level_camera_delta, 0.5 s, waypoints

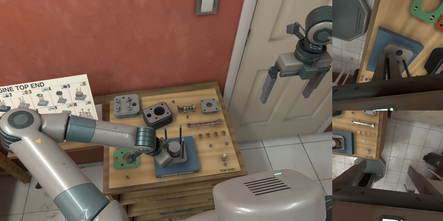R 351 633 505, 0 100 0, 99 0 12, 128. L -33 933 436, 25 95 19, -60 0 80, 10. Base. Camera 1017, -3 81 59, 100 4 0

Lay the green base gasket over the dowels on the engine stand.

R500500500 L500488500500501500514 B500499500
